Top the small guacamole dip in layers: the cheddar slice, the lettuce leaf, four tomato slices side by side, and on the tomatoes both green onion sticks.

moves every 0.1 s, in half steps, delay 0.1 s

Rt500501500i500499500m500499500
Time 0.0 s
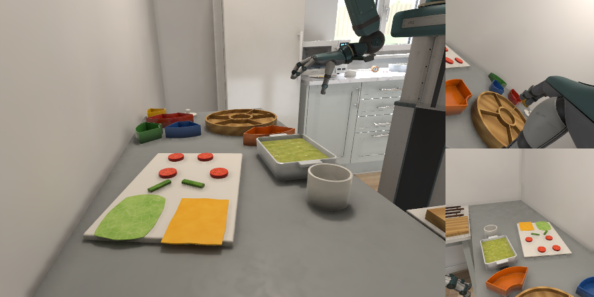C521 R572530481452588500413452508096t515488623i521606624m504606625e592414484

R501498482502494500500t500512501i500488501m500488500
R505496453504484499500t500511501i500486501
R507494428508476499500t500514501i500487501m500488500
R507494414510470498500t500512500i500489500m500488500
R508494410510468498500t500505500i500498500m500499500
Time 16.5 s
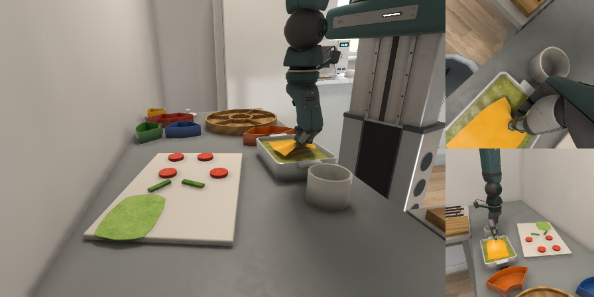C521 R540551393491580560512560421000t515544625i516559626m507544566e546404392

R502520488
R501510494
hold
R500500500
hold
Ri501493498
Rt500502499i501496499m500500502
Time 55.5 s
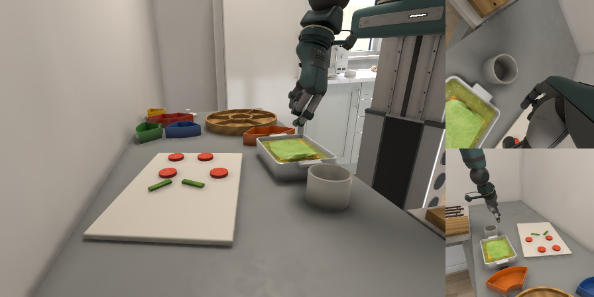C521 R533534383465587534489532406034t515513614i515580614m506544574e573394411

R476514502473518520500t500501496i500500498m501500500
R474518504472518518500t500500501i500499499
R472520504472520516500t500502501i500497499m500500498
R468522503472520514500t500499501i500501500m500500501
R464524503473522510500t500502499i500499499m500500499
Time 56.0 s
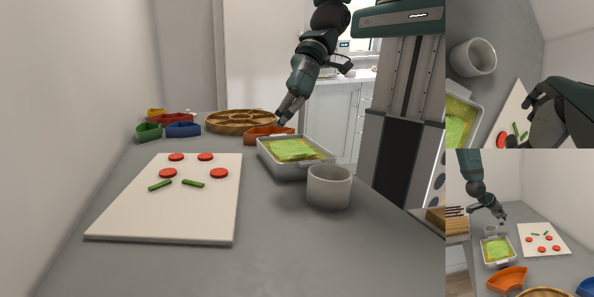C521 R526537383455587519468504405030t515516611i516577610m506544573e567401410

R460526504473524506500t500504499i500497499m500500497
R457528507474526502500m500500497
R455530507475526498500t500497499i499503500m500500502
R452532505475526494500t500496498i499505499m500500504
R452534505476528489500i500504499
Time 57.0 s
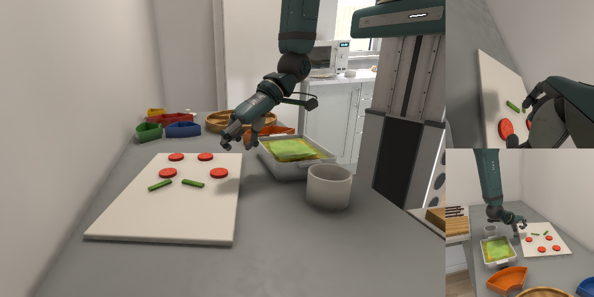C521 R502554384469595500426476437031t515515608i516579608m506544574e551423413

R460534506492524473500
R466532505494520477500
R470528505497516480500
R482516503498510488500
R494504501
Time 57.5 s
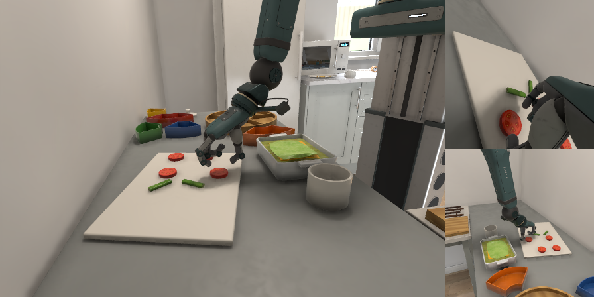C521 R493564386492600497411492455031t515515608i516579608m506544574e548430416

hold
R502500502500500500500
R500502500
R498510498501500496500
R500520498505500491500
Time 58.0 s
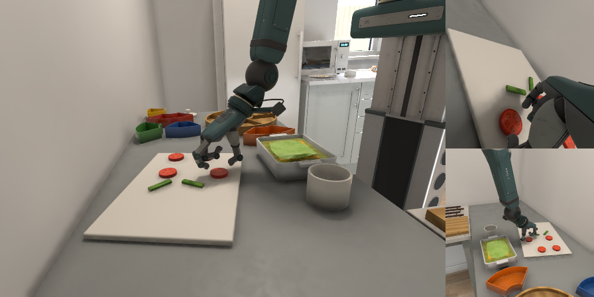C521 R492564386494600497410493457031t515515608i516579608m506544574e547431416

R500524498505500491500
R499518496503500493500
R500510498
hold
hold
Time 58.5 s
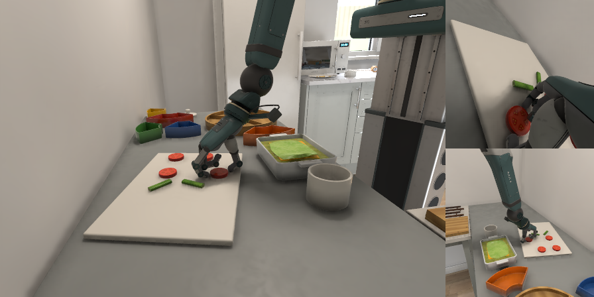C521 R492569385500600500410500457031t515515608i516578608m506544574e547435416

Rt501504499i500495500
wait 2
Ri500499499
Ri500499499m500500499
Rm500500498
R507500505498504498500
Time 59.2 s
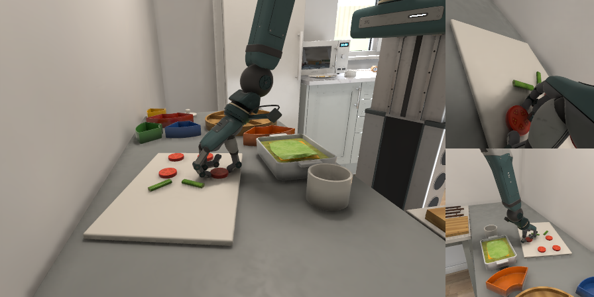C521 R492569385500600500410500457025t516519607i516574607m506544574e547435416

R522500513491512497500m500500498
R533500519487520496500t500501500
R538500523485524494500
R540500522485524494500
R535500519485520496500
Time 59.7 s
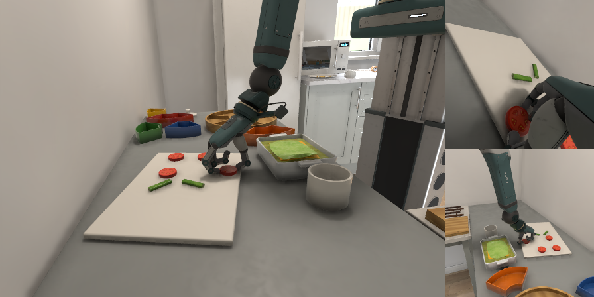C521 R499569388503600491405500469025t516519607i516574607m506544572e547433417

R524500512490514498500
hold
R502500502500502498500
hold
R500500500500500500500
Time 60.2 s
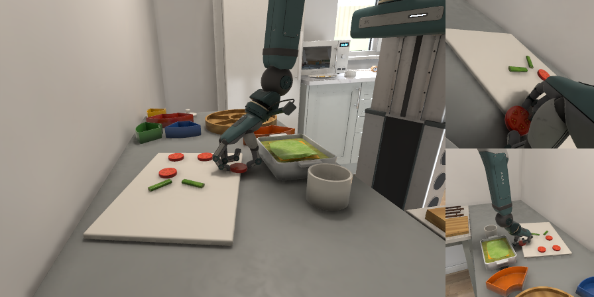C521 R504569391503598483402500479025t516519607i516574607m506544572e547432417

R500504500497500509500
R502510500491500520500t500499500i500501500m500500501
R502508500489500522500t500497500i500503500m500500502
R502506500t500497500i500504500m500500503
Rt500497500
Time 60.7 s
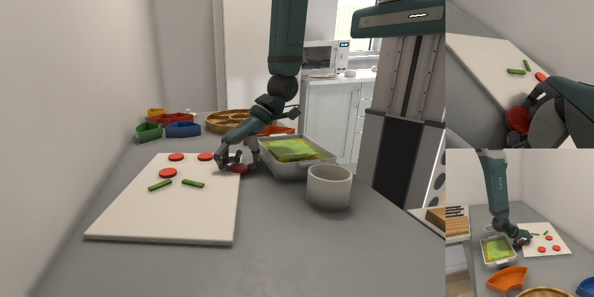C521 R504570391493597478403489480027t516518607i516575607m506544572e546435417

Ri499503501
hold
Rt500505499i500496501
R500502500500500500500
hold
Rt500501500i500499500m500500499
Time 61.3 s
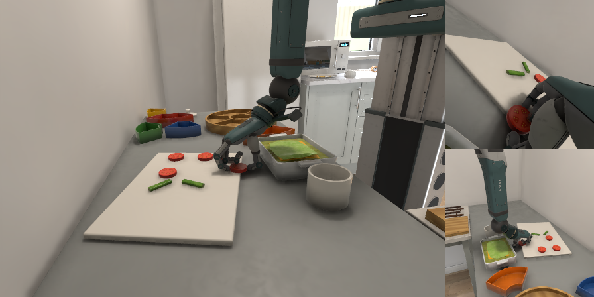C521 R504570391491597477403487480026t516519606i516575607m506544574e546436417

R502500500m500500497
R502494500
R502480502i500499500m500500497
R505460503500498502500
R516444510499498508500
